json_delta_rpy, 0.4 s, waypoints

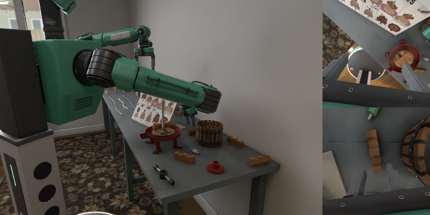R 654 -316 74, 23 -10 -97, -42 -91 -1, 41. L 576 -42 411, 0 0 -100, 0 -100 0, 110. Base. Camera -437 -819 512, 81 53 -27, 54 -84 -3

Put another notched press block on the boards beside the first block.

{"right": {"position": {"x": 0.3, "y": -1.7, "z": -47.8}, "grip": 0.40}, "left": {"position": {"x": 0.4, "y": -0.3, "z": -0.3}}, "base": {"forward": -0.2, "left": 0.0, "turn_left": 0.0}}
